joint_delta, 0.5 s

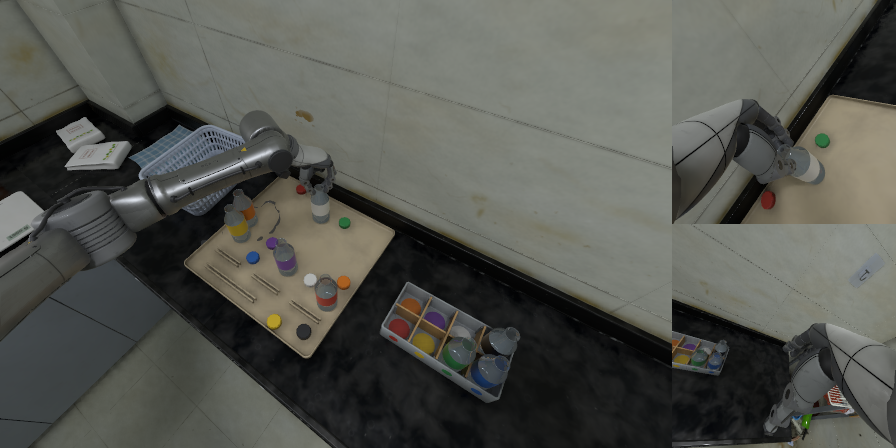R joints 81 56 -44 100 -113 96 -126, 631 -150 1206, 0 0 -100, 100 0 0, 104, tips 9 -10 133, 25 112 135, 7 113 135, -11 113 131. L joints 36 58 -26 71 66 -55 -1, 727 564 886, 0 -1 -100, -99 13 0, 19, tips 16 -32 134, 26 -66 135, 7 -68 135, -11 -44 68. Torso joints 746. Base. Camera 451 71 1470, 33 50 -80, 81 -58 -3

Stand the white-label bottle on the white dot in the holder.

R500500500500500500500500 L505510503529494480526485t502480494i499509497m499511496r500499494 B500500500
